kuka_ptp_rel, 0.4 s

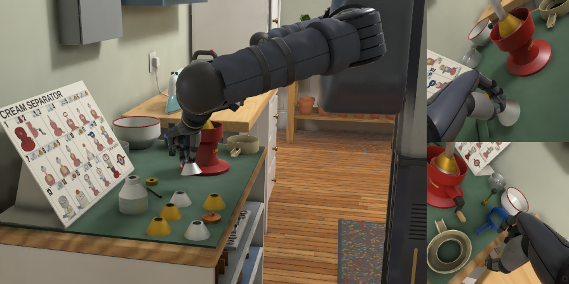R joints 90 99 -104 119 85 -41 -4, 425 -413 159, 0 -1 -100, 92 40 0, 37, tips 15 11 125, 15 83 126, 7 43 74, -10 40 66, -21 39 60. L joints 75 35 -102 112 43 -44 44, 474 6 80, 3 -4 -100, -62 78 -5, 0, tips 15 -40 124, 24 -54 125, 6 -54 125, -10 -40 58, -21 -40 53. Torso joints 708. Base. Camera 156 1319 517, 18 -95 -27, -98 -19 0

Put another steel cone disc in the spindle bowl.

R: PTP_REL {A1 0.00, A2 0.05, A3 0.02, A4 0.10, A5 -0.09, A6 -0.01, A7 0.08}
R: GRIP(37.0)
L: PTP_REL {A1 6.69, A2 -6.87, A3 5.18, A4 1.57, A5 6.45, A6 -7.84, A7 3.49}
L: SET_index({index_x -0.7, index_y 1.1, index_z 0.1})
L: SET_middle({middle_x -0.3, middle_y 1.0, middle_z -0.5})
L: SET_ring({ring_x 0.1, ring_y -0.8, ring_z -1.0})
L: SET_little({little_x -0.3, little_y -0.9, little_z -1.0})
